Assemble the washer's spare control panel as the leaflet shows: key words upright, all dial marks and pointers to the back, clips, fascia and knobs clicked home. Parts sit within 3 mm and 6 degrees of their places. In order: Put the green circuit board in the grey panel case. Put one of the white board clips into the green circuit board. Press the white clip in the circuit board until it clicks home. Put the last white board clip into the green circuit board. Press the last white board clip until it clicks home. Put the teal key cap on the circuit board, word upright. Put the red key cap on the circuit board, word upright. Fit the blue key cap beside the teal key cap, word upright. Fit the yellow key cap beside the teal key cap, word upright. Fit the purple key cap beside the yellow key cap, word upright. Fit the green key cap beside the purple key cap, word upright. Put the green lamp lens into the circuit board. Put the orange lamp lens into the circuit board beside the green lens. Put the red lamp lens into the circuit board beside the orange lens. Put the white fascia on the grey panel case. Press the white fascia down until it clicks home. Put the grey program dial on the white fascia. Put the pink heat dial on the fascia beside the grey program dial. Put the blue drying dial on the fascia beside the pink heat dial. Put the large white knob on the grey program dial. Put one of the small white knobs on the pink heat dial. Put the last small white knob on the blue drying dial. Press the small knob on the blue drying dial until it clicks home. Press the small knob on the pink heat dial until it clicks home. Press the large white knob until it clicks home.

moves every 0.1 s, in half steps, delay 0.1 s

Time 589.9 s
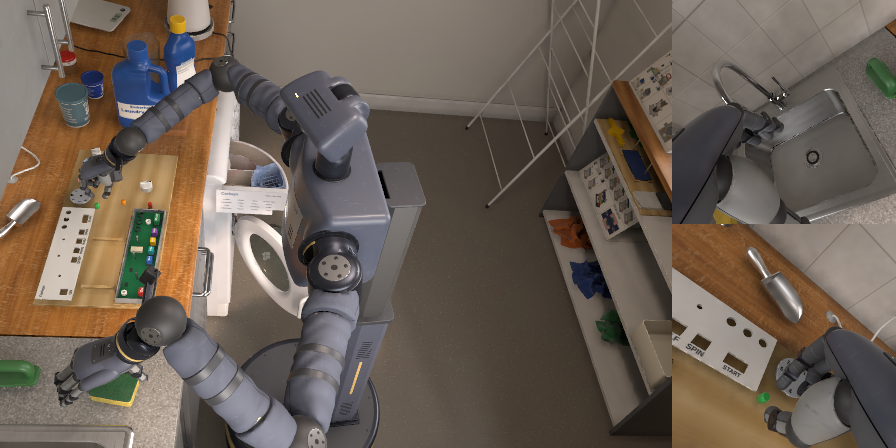C549 R380843551500600500400500498009t515530624i515564625m507544575r491540566l479539560e462773605 L439759375500600500598499517096t515512623i521394624m504394625r487393622l472396602e520759352

hold
hold
hold
R500514500
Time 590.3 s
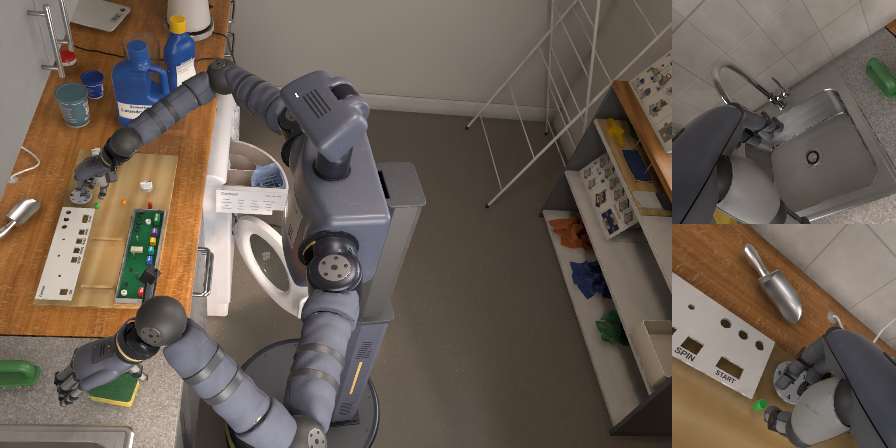C549 R379844551500600500400500498009t515530624i515564625m507544575r491540566l479539560e461774604 L439759375500600500598500517096t515512623i521394624m504394625r487393622l472396602e520759352

R499526502
R500532500
R500530500
R501524498
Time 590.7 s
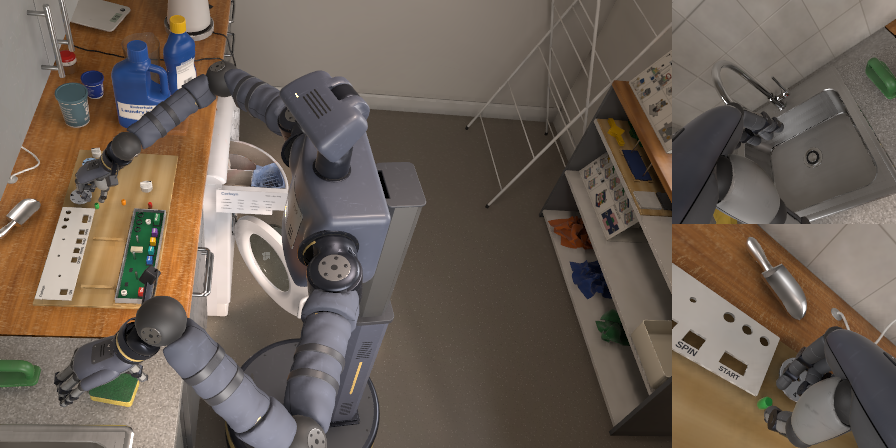C549 R379850551500600500400500498009t515530624i515564625m507544575r491540566l479539560e461776603 L439759375500600500598499517096t515512623i521394624m504394625r487393622l472396602e520759352

R500516500
hold
hold
R500500500
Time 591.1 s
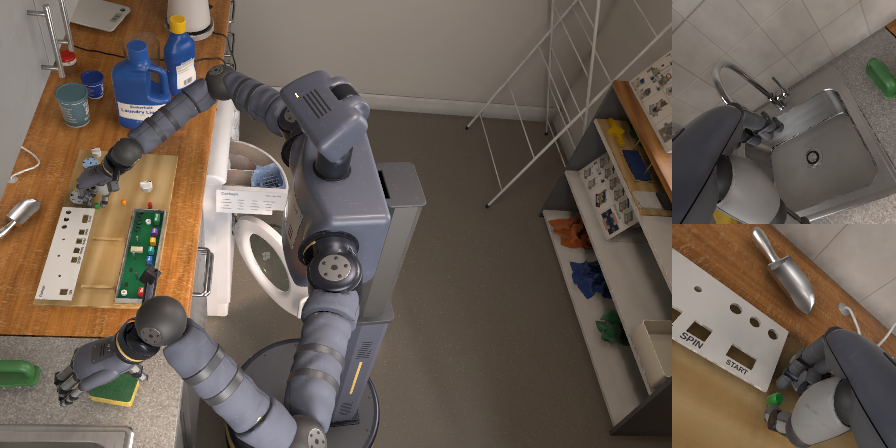C549 R379852551500600500400500498009t515530624i515564625m507544575r491540566l479539560e461777603 L439759375500600500598499517096t515512623i521394624m504394625r487393622l472396602e520759352

Rt500505500i500496500
hold
Ri500496500
Rt500500499i500499500
Rt500501500i500498500m500500499l500500499
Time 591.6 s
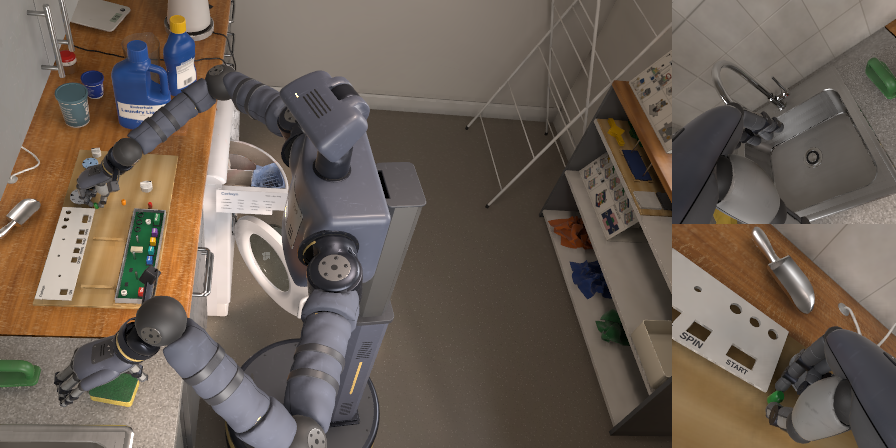C549 R379852551500600500400500498003t515534624i515561625m507544575r491540566l479539560e461778603 L439759375500600500598499517096t515512623i521394624m504394625r487393622l472396602e520759352

Rm500500498r500500499l500500498
R500496500t500502500m500500497r500500498
R500492500i500498499
R500492500t500503499l500501499
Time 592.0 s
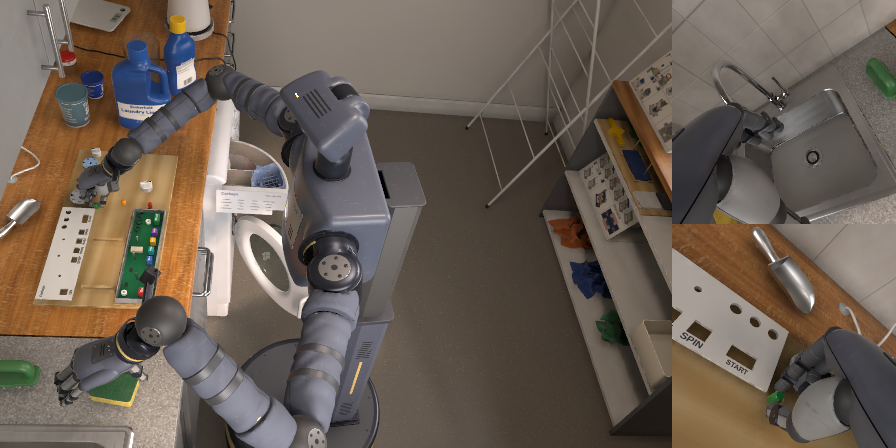C549 R379851551500600500400500498002t515534624i516559625m507544572r491540564l479539558e461777603 L439759375500600500598499517096t515512623i521394624m504394625r487393622l472396602e520759352

hold
R500498500
hold
hold
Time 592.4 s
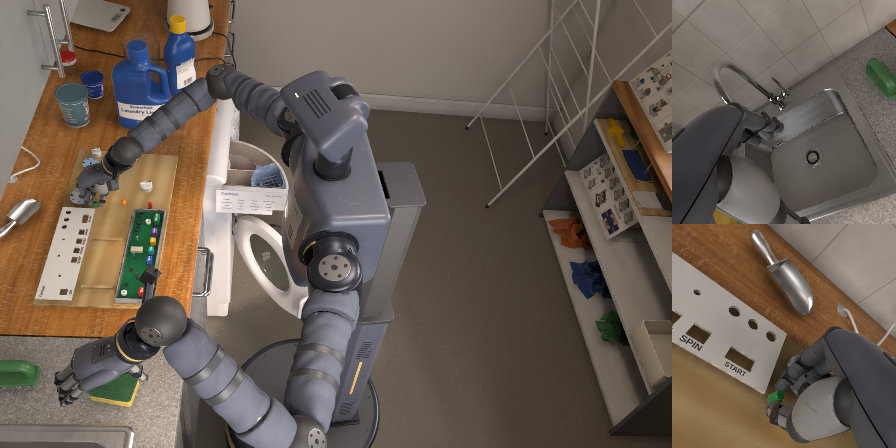C549 R379851551500600500400500498002t515535624i516559625m507544572r491540564l478540557e461777603 L439759375500600500598499517096t515512623i521394624m504394625r487393622l472396602e520759352

R502480501
R504462498500498500500
R519454489497482500500
R536456480497464500500e524468528
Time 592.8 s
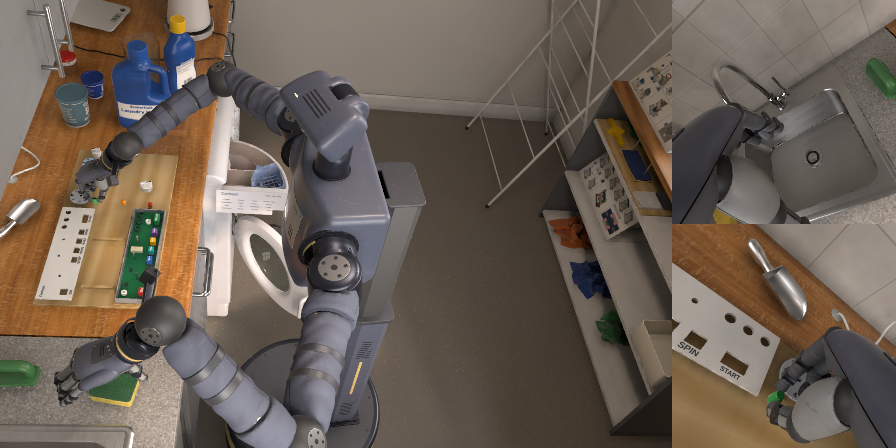C549 R382843549500600499401499489002t515535624i516559625m507544572r491540564l478540557e463774605 L439759375501600500598499517096t515512623i521394624m504394625r487393622l472396602e520759352

R551468473496452502500
R560484465495444504500
R562496462495440504500
R561500464495438504500
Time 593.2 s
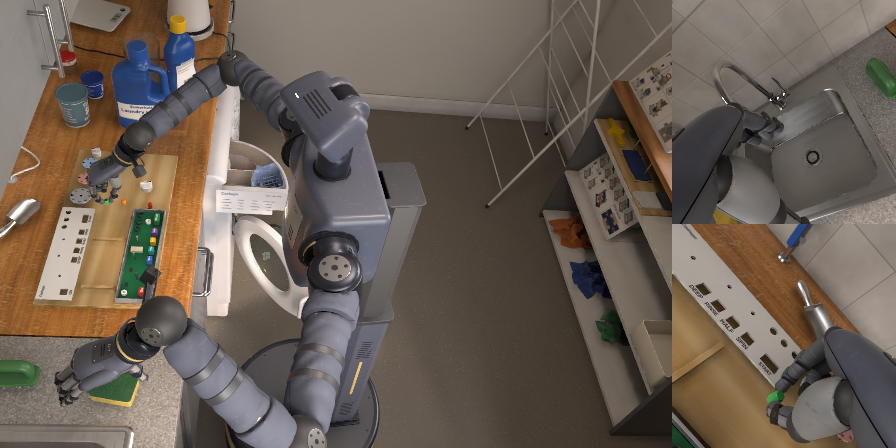C549 R393840543498600496411496454002t515535624i516559625m507544572r491540564l478540557e469770611 L439759375500600500598500517096t515512623i521394624m504394625r487393622l472396602e520759352

R561502464495438504500
R564506463494438505500
R560512465495442506500
R554522469495448506500
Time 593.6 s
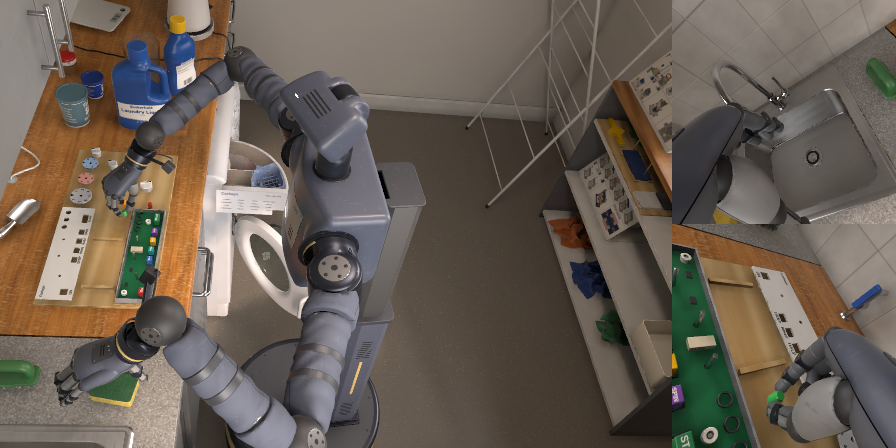C549 R406841535496600492440491420002t515535624i516559625m507544572r491540564l478540557e472769614 L439759375500600500598499517096t515512623i521394624m504394625r487393622l472396602e520759352

R537530478498466503500
R516532489499484502500
R505522496498494499500
hold
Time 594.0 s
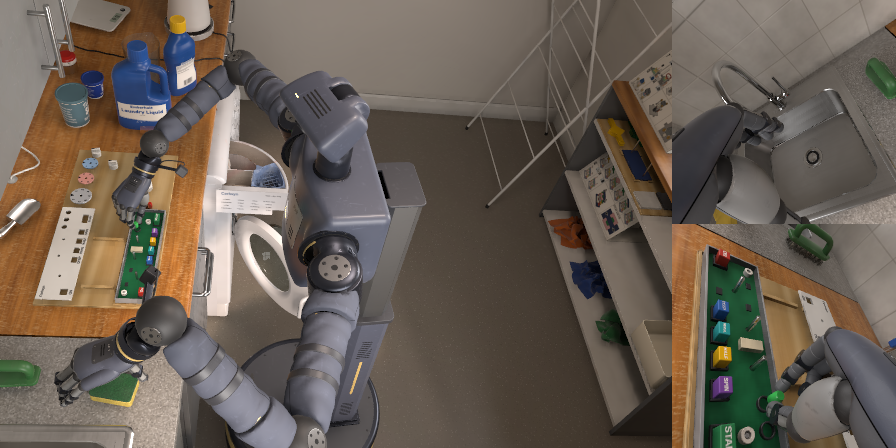C549 R411847532496599490455489412002t515535624i516559625m507544572r491540564l478540557e472772613 L439759375500600500598499517096t515512623i521394624m504394625r487393622l472396602e520759352

R499500502
hold
hold
R502502501
R504504501499500502500
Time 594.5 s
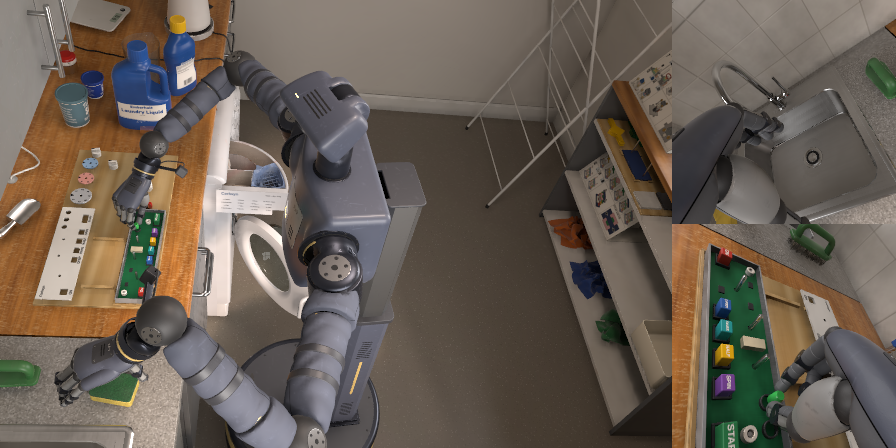C549 R411847532496599490455489412002t515535624i516559625m507544572r491540564l478540557e472772613 L439759375500600500598499517096t515512623i521394624m504394625r487393622l472396602e520759352

R504506501
R502506501
R500508500
R500506500
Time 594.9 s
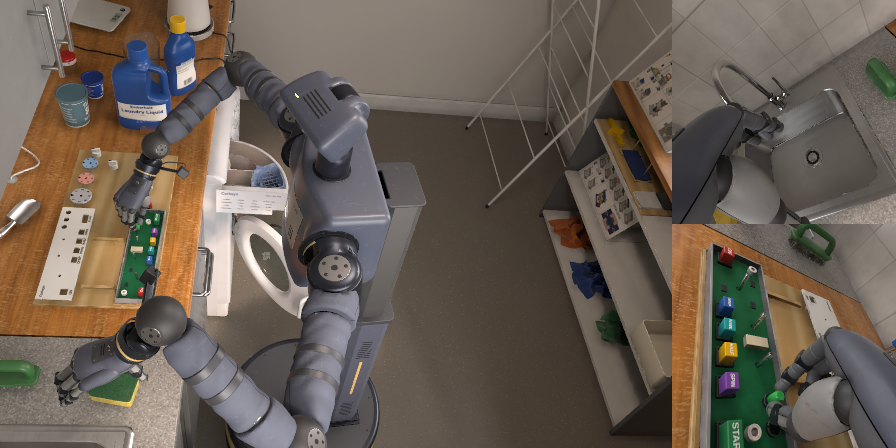C549 R411848532496599489455488412002t515535624i516559625m507544572r491540564l478540557e472773613 L439759375500600500598500517096t515512623i521394624m504394625r487393622l472396602e520759352

R500504500
hold
hold
hold
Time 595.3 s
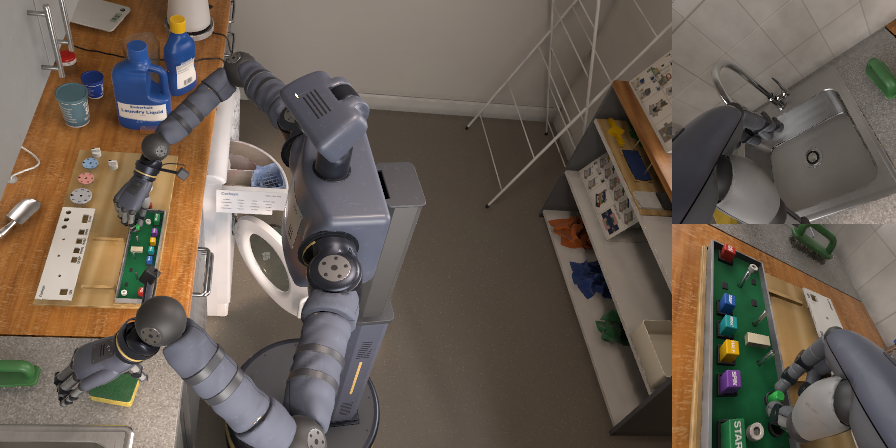C549 R411849532496599489455488412002t515535624i516560625m507544572r491540564l478540557e472773613 L439759375500600500598499517096t515512623i521394624m504394625r487393622l472396602e520759352

Rt500501500i500499500
Rt500501500i500499500
Rt500498500i500502500
Rt500497500i500503500
hold
Rt500497500m500500501
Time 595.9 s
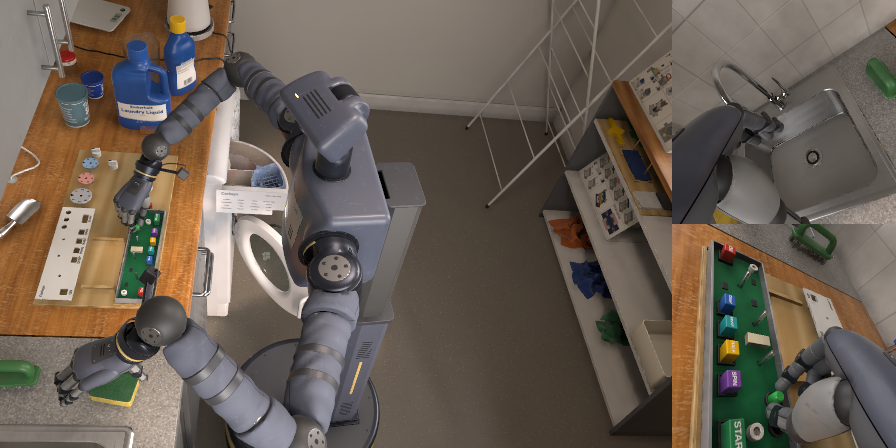C549 R411849532496599489455488412006t515532624i516562625m507544572r491540564l478540557e472773613 L439759375500600500598499517096t515512623i521394624m504394625r487393622l472396602e520759352

hold
hold
R500498500t500498500
R500494500
R502484501t500499500e500486503
